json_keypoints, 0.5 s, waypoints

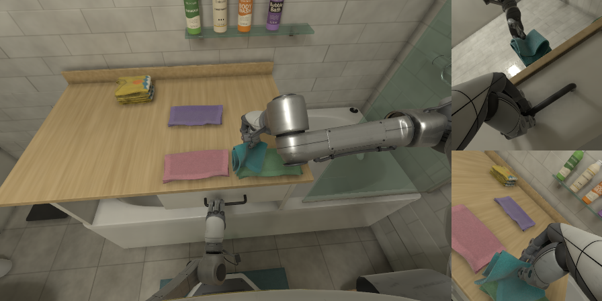R 534 -118 1023, 0 0 -100, 97 26 0, 5, tips 17 41 134, 25 61 135, 7 63 136, -11 56 132. L 456 -12 754, 91 -9 -39, -39 4 -92, 0, tips 17 -43 133, 23 -56 135, 7 -53 133, -12 -54 131. Base. Head -5 52. Camera 131 -8 1514, 61 -5 -79, -8 -100 0
{"right": {"points": [534.1, -117.6, 1143.4, 522.0, -120.9, 1023.4, 545.8, -114.5, 1023.4], "thumb": [17.0, 41.1, 133.6], "index": [25.1, 61.2, 135.3], "middle": [6.8, 62.6, 136.0], "ring": [-11.1, 56.4, 131.7]}, "left": {"points": [345.9, -0.8, 801.3, 451.7, -11.4, 744.9, 459.6, -12.3, 763.2], "thumb": [17.4, -42.6, 132.7], "index": [23.4, -55.9, 134.9], "middle": [6.5, -52.9, 133.4], "ring": [-11.6, -53.7, 131.0]}, "base": [0.0, 0.0, 0.000], "head": [-0.085, 0.908]}

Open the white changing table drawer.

{"right": {"points": [533.4, -117.4, 1143.7, 523.6, -120.1, 1023.7, 542.9, -115.0, 1023.7], "thumb": [17.9, 54.7, 129.1], "index": [23.5, 53.7, 132.4], "middle": [6.2, 57.7, 133.7], "ring": [-11.1, 56.7, 131.1]}, "left": {"points": [333.2, -1.2, 802.5, 439.2, -11.9, 746.3, 447.0, -12.7, 764.7], "thumb": [18.4, -72.0, 118.0], "index": [20.9, -36.1, 124.9], "middle": [5.5, -47.8, 130.3], "ring": [-10.6, -48.7, 128.9]}, "base": [-0.2, -0.1, 0.000]}
